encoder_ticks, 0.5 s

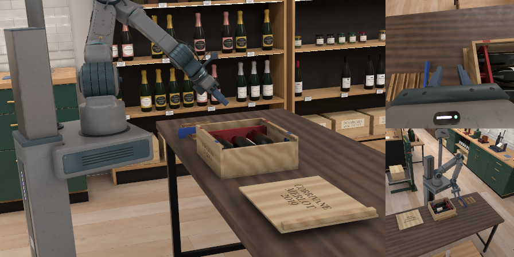R joints -68 50 -81 143 -58 -40 -89, 503 -20 979, 64 -14 -76, -24 -97 -2, 38. Torso joints 552. Base. Camera -413 -1408 1306, 48 84 -25, 86 -50 -5
1271,2616,1126,3674,1392,1596,1039,38,552,0,0,2048

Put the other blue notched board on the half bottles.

1085,2623,1195,3635,1452,1793,1188,38,552,0,0,2048
